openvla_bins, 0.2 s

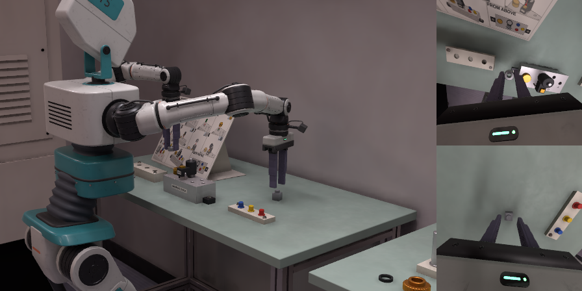R 200 125 2086, 0 98 21, -59 17 -79, 45. L -170 4 2245, 0 97 23, 86 12 -49, 27. Base. Camera 1462, 0 -98 -22

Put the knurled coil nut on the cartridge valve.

129 129 128 128 128 128 91 149 125 97 127 96 121 0 128 128 128
